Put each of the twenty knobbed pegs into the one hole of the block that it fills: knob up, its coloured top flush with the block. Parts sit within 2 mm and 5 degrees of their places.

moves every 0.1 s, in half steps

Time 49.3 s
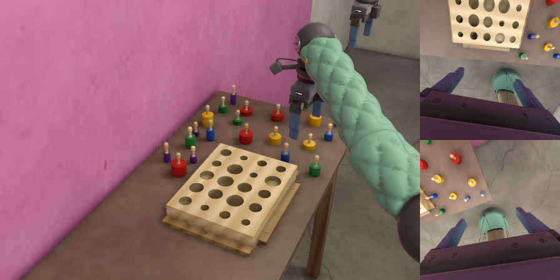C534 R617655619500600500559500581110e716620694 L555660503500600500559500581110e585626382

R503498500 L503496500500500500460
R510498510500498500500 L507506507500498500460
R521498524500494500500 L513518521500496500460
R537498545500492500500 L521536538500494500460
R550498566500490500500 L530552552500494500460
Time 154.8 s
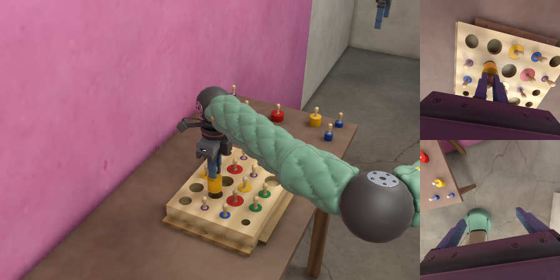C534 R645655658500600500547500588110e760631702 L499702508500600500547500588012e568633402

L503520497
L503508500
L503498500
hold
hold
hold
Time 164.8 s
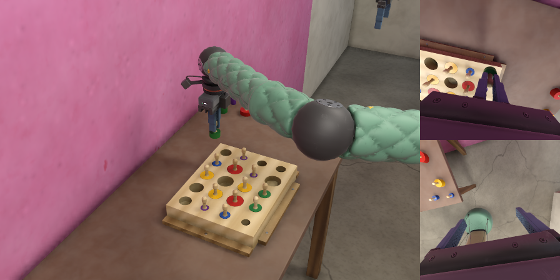C534 R645655658500600500547500588110e760631702 L499698557500600500547500588012e554624443

L467488403e511512443
L467490400e513512445
L469490401e514514446
L467492400e514518449
L466500401e514516455
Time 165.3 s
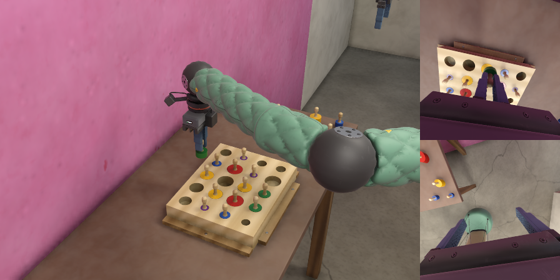C534 R645655658500600500547500588110e760631702 L489696530500600500547500588012e559627424

L467506403e514518458
L469514407e513522462
L471528412e511520469
L477540427
L486546452
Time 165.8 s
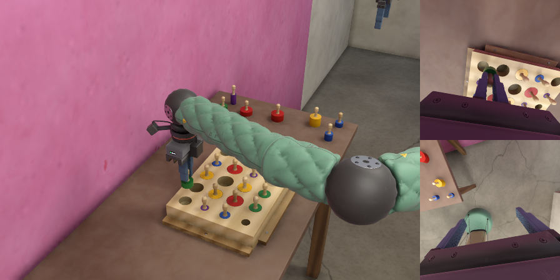C534 R645655658500600500547500588110e760631702 L480703505501600500547500588012e564632410

L494540475
L499528490
L503514497
hold
hold
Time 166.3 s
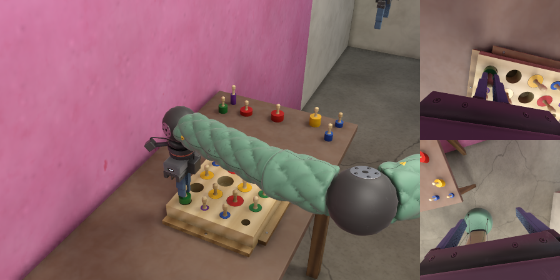C534 R645655658500600500547500588110e760631702 L479711501500600500547500588012e564636408

hold
hold
L501496501
hold
L504494504
hold
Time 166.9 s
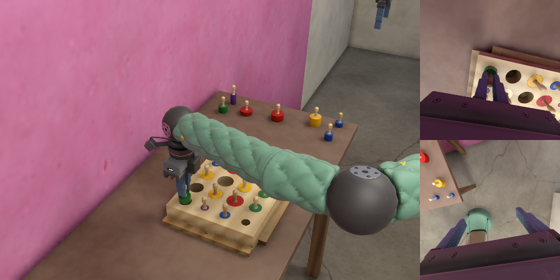C534 R645655658500600500547500588110e760631702 L479711502500600500547500588012e564636409

L503494503
hold
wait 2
L504496499
L504498499
L503502497
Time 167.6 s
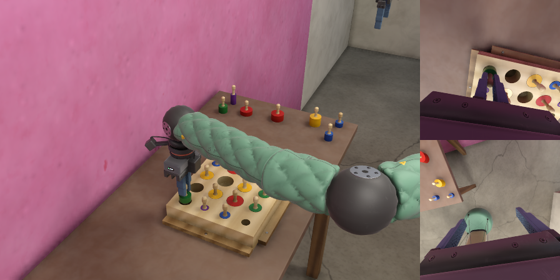C534 R645655658500600500547500588110e760631702 L479711502500600500547500588012e564636409

L503508500
L503514500
L503518500
L503516500
L503510500e492500517
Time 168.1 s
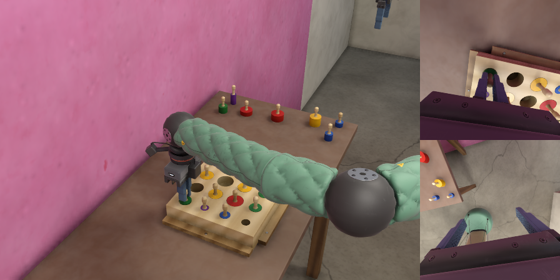C534 R645655658500600500547500588110e760631702 L479716502500600500547500588012e564637409

hold
hold
hold
L503498500500500500521
hold
hold
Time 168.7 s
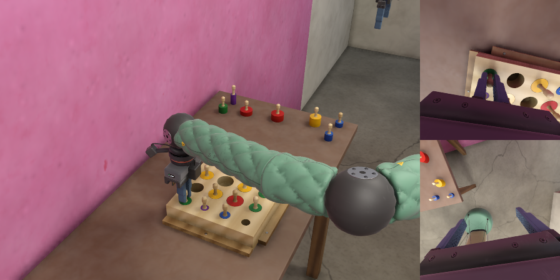C534 R645655658500600500547500588110e760631702 L479716502500600500547500588025e564637409

hold
L503492500
L503474500
L504450501
L513426507
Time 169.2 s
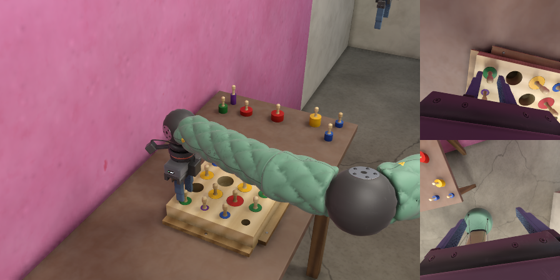C534 R645655658500600500547500588110e760631702 L479711502500600500547500588033e564636409

L526412517e500474508
L551434539e499472513
L575466558e493484518
L588488568e490492521
L588500568e490494521
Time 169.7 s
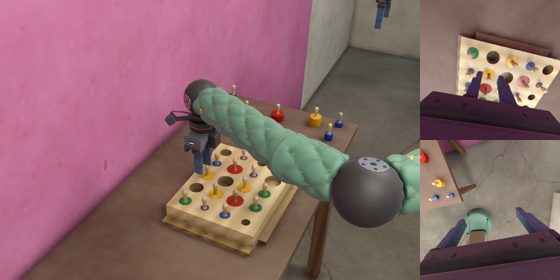C534 R645655658500600500547500588110e760631702 L494698513500600500547500588033e565631408

L592506569e487494527
L589506566e486492531
L592506569e482492541
L589504569e480492545
L588506568e480490548
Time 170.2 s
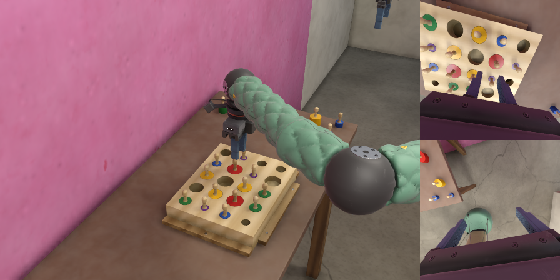C534 R645655658500600500547500588110e760631702 L519701532500600500547500588033e563628414

L589506566e480488551
L589506566e479490555
L591504568e478490562
L588506565e479488567
L589506569e479486572
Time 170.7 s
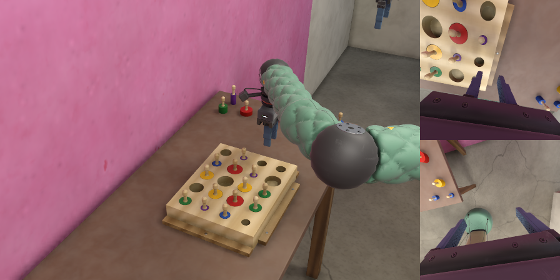C534 R645655658500600500547500588110e760631702 L543703551500600499547501588033e558624427

L588504568e479490575
L588504565e481492579
L587506566e482492584
L588508565e485490589
L589510566e486492593
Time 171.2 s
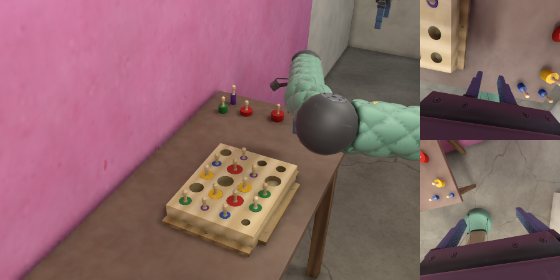C534 R646655658500600500547500588110e760631702 L567706570500600500547501588033e554620448

L588512565e488498598
L587514566e490500600
L584514563e495500599
L572516552e498506588
L560516542e499510575
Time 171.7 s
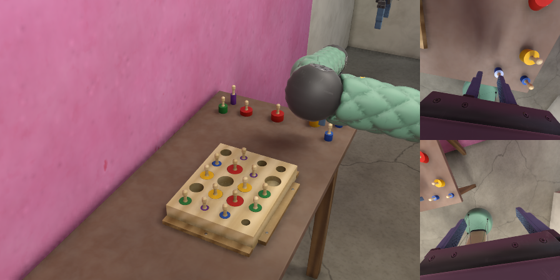C534 R646655658500600500547500588110e760631702 L590710588500600499547501588033e553618473

L537518525
L523516514
L508508503
hold
hold
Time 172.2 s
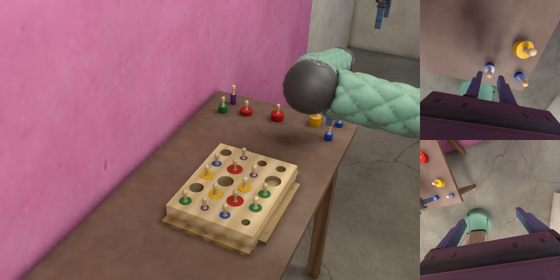C534 R646655658500600500547500588110e760631702 L596714592500600500547500588033e553619480

L501496499
hold
hold
L500498494
L499500493
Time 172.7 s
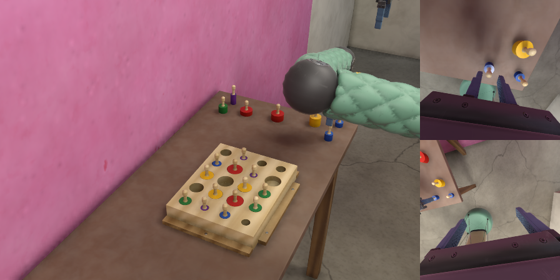C534 R646655658500600500547500588110e760631702 L596714592500600500547500588033e553620479

hold
hold
hold
L500516497
L500536497
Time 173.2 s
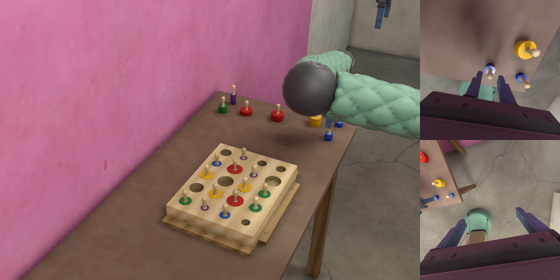C534 R646655658500600500547500588110e760631702 L596717591500600500547500588033e552621479

L499538499
L499528499e497516514
L501514499
hold
hold
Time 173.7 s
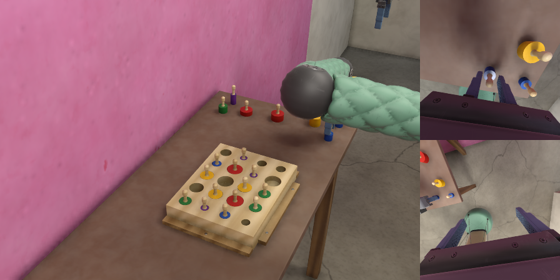C534 R646655658500600500547500588110e760631702 L596722591500600500547500588033e552623481

L500498497500500500466
L500498497
hold
hold
hold
hold
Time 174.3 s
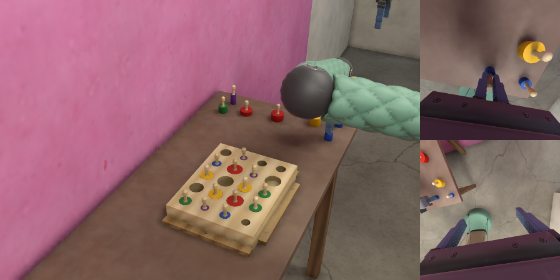C534 R646655658500600500547500588110e760631702 L596723591500600500547500588013e552624481

L499494496
L493484490
L482474482
L460466466
L440460449
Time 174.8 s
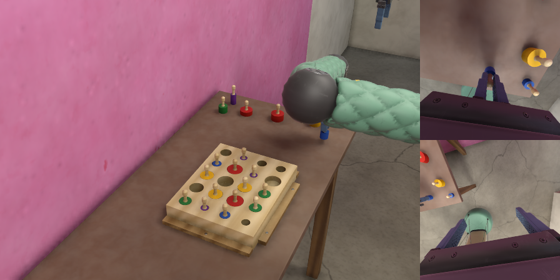C534 R646655658500600500547500588110e760631702 L589717586500600500547500588013e552622474

L429460438e501494417
L422464434e505496421
L421466432e507502419
L418468430e510504417
L418472432
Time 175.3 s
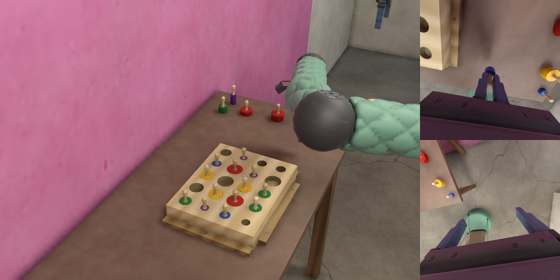C534 R646655658500600500547500588110e760631702 L567708568500600500547500588013e554621448

L418472432
L421476432e512512436
L418480430e514512438
L416486431e514514443
L421494435e511516458
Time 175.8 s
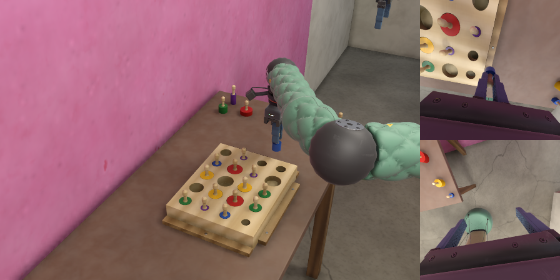C534 R646655658500600500547500588110e760631702 L544703549501600500547500588013e558624427

L436508445e507518470
L456520462
L476522479
L491518492
L500508497
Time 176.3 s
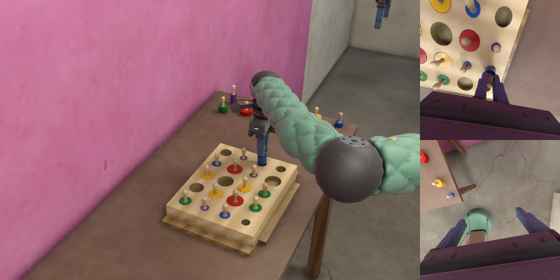C534 R645655658500600500547500588110e760631702 L535708542500600500547500588013e560628420

hold
hold
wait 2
L501498501
L503498503
hold
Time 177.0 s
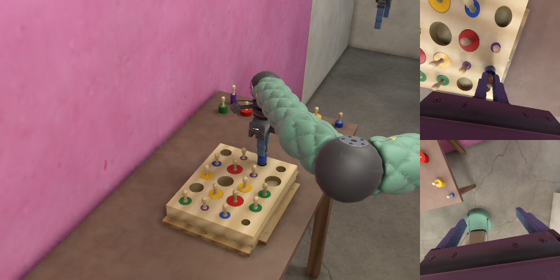C534 R645655658500600500547500588110e760631702 L535709542500600500547500588013e560628421

hold
hold
L501502499
L501510499
L501516499
L503518500
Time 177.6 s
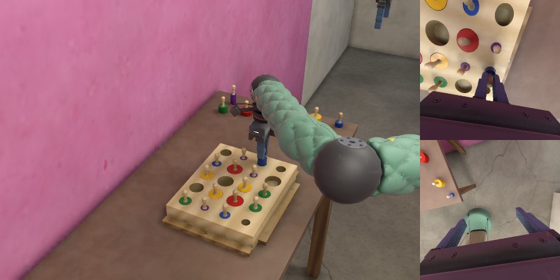C534 R645655658500600500547500588110e760631702 L535712542500600500547500588013e560629421

L503518500
L503518500
L501514499
L501508499
hold
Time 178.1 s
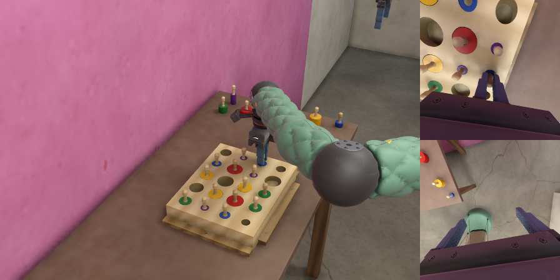C534 R645655658500600500547500588110e760631702 L535716542500600500547500588013e559631421

hold
L503498500500500500521
hold
hold
hold
L501492499e496496513
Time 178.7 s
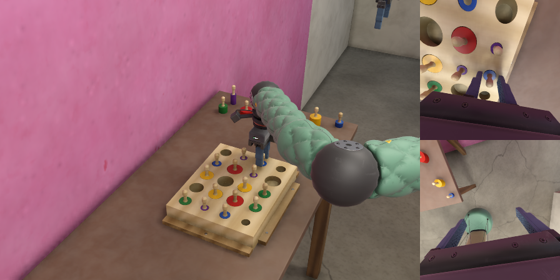C534 R645655658500600500547500588110e760631702 L535716542500600500547500588034e559631421

L501476499e499486510
L501456501
L501434513
L500422528
L499442561e482472567
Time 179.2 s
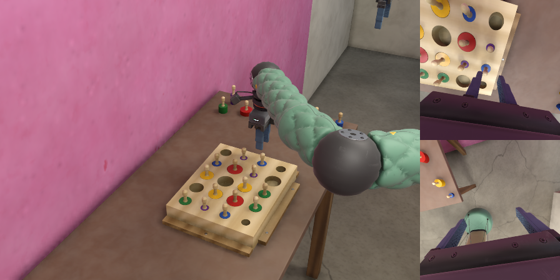C534 R646655658500600500547500588110e760631702 L535702547500600500547500588034e559626423

L496472589e474474598
L495492605e471484615
L493502603e474494615
L495508602501500501500e478498613
L498510602e482502615
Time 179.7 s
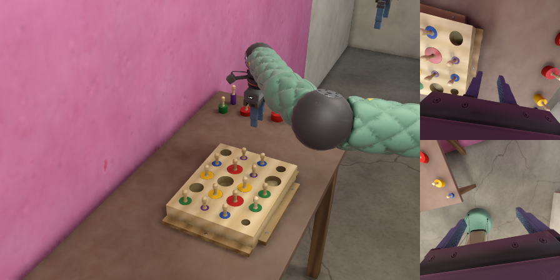C534 R645655658500600500547500588110e760630702 L533702575500600499547500588034e553621450

L496512600e486510616
L495514602e489518616
L495514599e493520615
L495514599e499518615
L493516600e503524619
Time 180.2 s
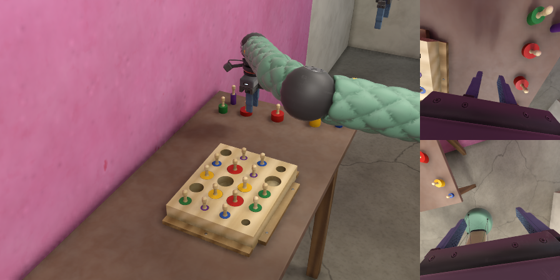C534 R646655658500600500547500588110e760631702 L531706604500600499547500588034e552623479

L493516598e508528615
L495520599e512536616
L495520593e516538612
L496522581e519536603
L495520562
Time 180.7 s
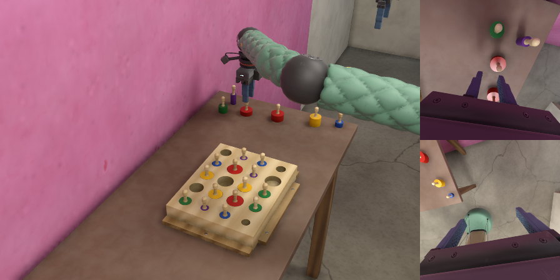C534 R646655658500600500547500588110e760631702 L530713630501600499547500588034e555629506

L497520540
L499514518
L500508506
hold
hold
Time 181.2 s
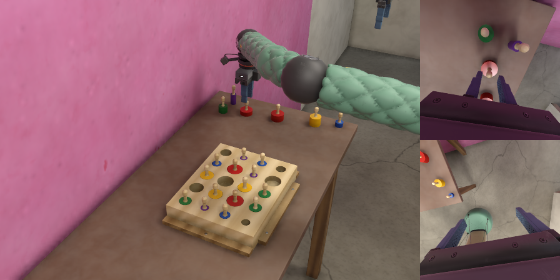C534 R646655658500600500547500588110e760630702 L529716634500600500547500588034e557632513

L500496497
hold
hold
L499496496
L497496494
hold
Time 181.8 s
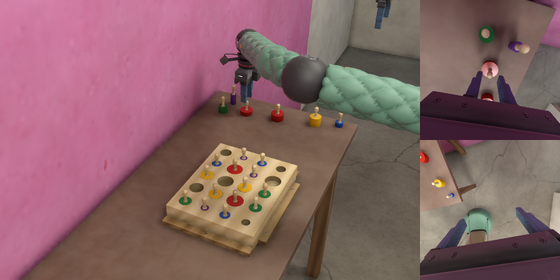C534 R646655658500600500547500588110e760631702 L529716634500600500547500588034e556632512

L501498496
hold
hold
L501516499
L501536499
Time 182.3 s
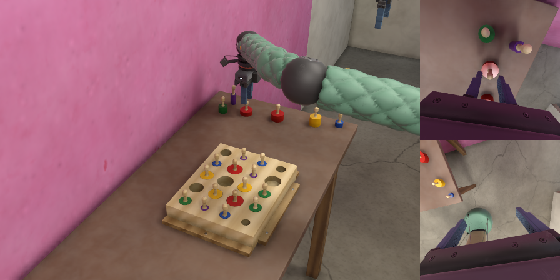C534 R646655658500600500547500588110e760631702 L529719634500600500547500588034e556633512

L500540497e503534523
L500530497e504524521
L503512497
L503500497
hold
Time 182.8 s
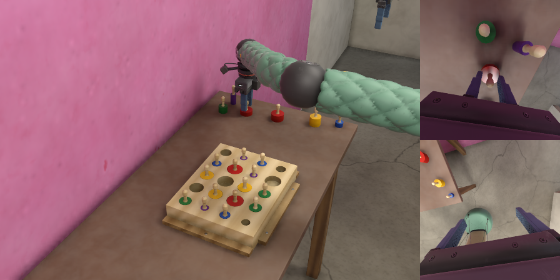C534 R646655658500600500547500588110e760630702 L529725634500600500547500588034e556636513

L500496497500500500466
hold
hold
hold
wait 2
L500494497
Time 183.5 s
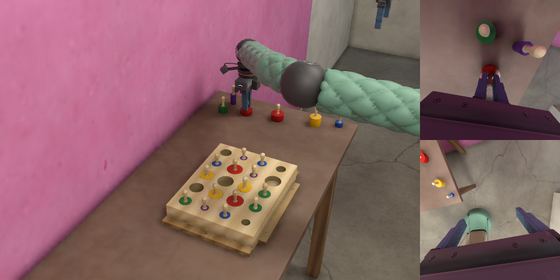C534 R646655658500600500547500588110e760630702 L529725634500600500547500588013e556636514

L500482492
L503466480
L507454456
L508448432
L507448411e487470428
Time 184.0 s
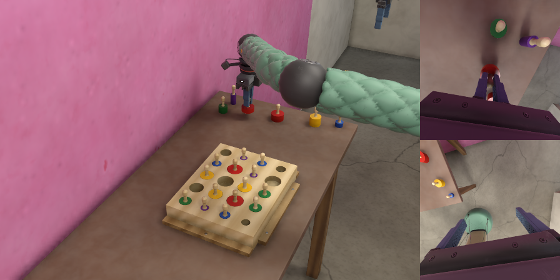C534 R646655658500600500547500588110e760630702 L530716625500600500547500588013e554631503

L510454400
L512460397
L512466397
L511468395e495488411
L511470395e500488412
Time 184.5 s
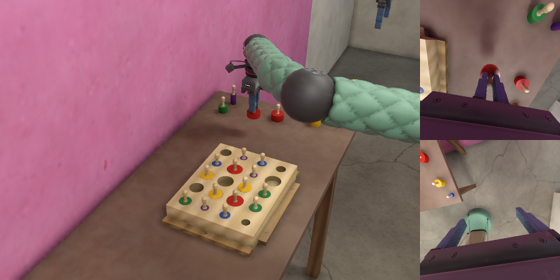C534 R646655658500600500547500588110e760630702 L533706598500600500547500588013e552623475

L512472391e502492407
L512474391e505500407
L511474395e510500411
L509474394e514500409
L511474395
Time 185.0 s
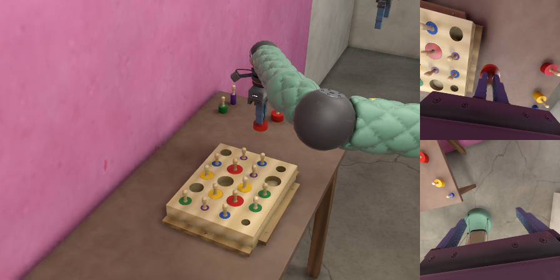C534 R646655658500600500547500588110e760631702 L536699569500600500547500588013e555620445

L511476392
L512478391
L512482394e527514414
L511488392e531518412
L512502397e532528414
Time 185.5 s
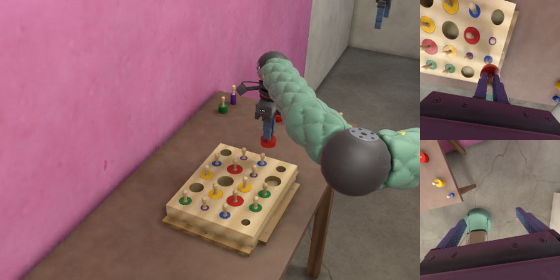C534 R645655658500600500547500588110e760631702 L539694540500600500547500588013e563624416

L511526404e529538425
L510548419e525538438
L507560445e513534467
L506554475e501522490
L503540492e494510506
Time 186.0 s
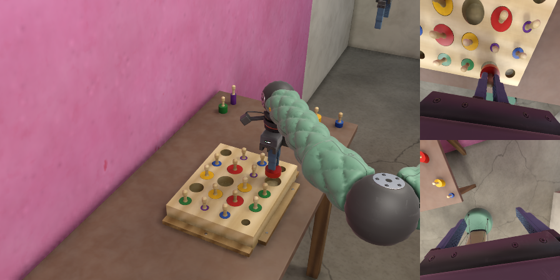C534 R645655658500600500547500588110e760631702 L541707522500600500547500588013e570633400

L503526497
L503508500
hold
hold
hold
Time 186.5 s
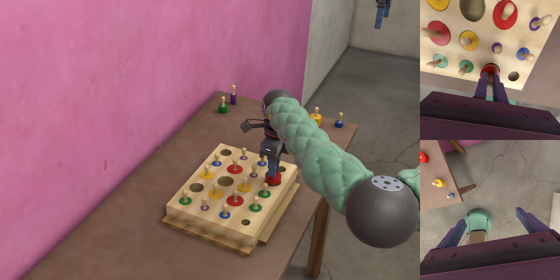C534 R645655658500600500547500588110e760631702 L541711521500600500547500588013e570634400

hold
hold
L504496501
L504496504
hold
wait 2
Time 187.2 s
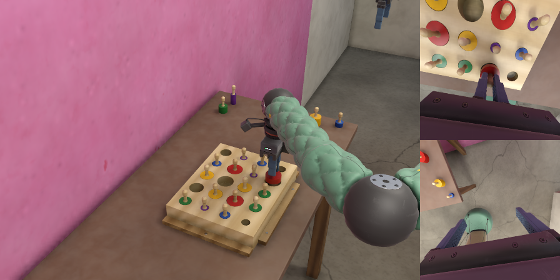C534 R645655658500600500547500588110e760631702 L541711522500600500547500588013e569634400

L503496497
L501498496
L501502499
L503508500
L503516500
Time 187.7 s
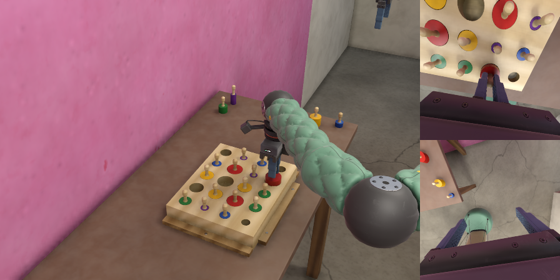C534 R645655658500600500547500588110e760631702 L541712521500600500547500588013e569634400

L501520499
L501516499
L503510500
hold
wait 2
L501496499500500500521
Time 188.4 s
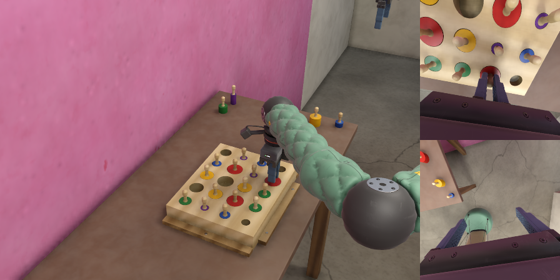C534 R645655658500600500547500588110e760631702 L541716521500600500547500588013e569636400

hold
hold
hold
hold
hold
L503486500
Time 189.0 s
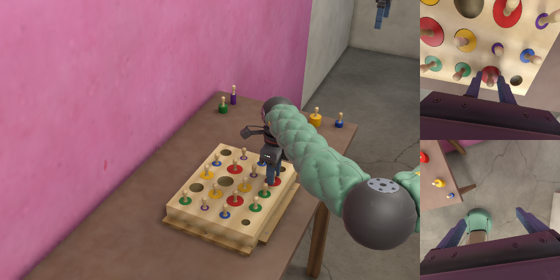C534 R645655658500600500547500588110e760631702 L541716521500600500547500588034e569636400

L503468500
L503444508e494482514
L506422523e490468524
L510426547e478464551
L514450576e465460578
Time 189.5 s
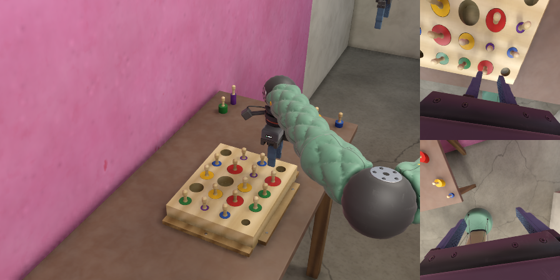C534 R646655658500600500547500588110e760631702 L542701527500600500547500588034e568630404

L516478595e458464596
L517496602e457472606
L517506605e459476612
L517510599e465484609
L517508599e468492612
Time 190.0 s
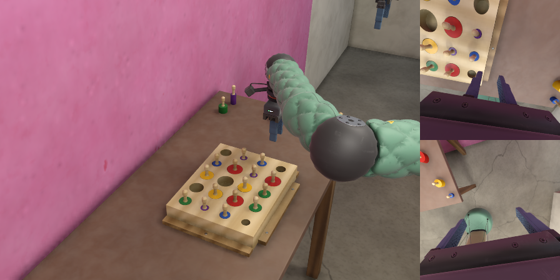C534 R645655658500600500547500588110e760631702 L546701554500600499547501588034e558622430

L517506599e472494610
L519508600e476494615
L517510602e481498616
L516512600e486502613
L516510600e491506612
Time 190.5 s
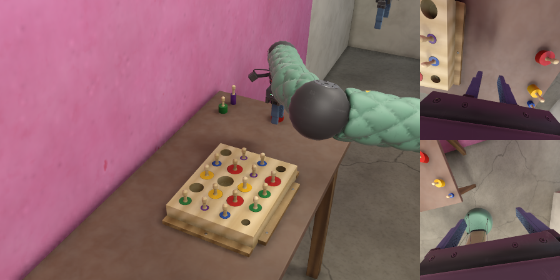C534 R646655658500600500547500588110e760631702 L550704582500600499547500588034e553619459

L516510600e493512615
L516512598e498514613
L516514598e502516612
L516518598e506522610
L514518590e509526605
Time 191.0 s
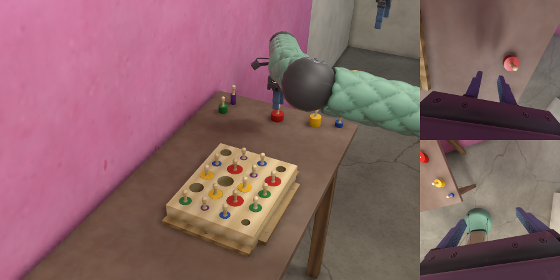C534 R646655658500600500547500588110e760630702 L554709611500600499547500588034e553621488

L512518573e510524586
L509518551
L506516528
L503512511
hold
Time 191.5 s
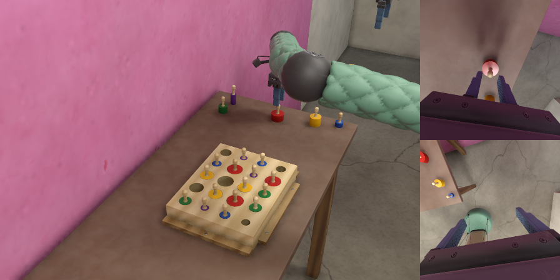C534 R646655658500600500547500588110e760630702 L557714624500600499547500588034e555625501

hold
hold
hold
hold
L499498496
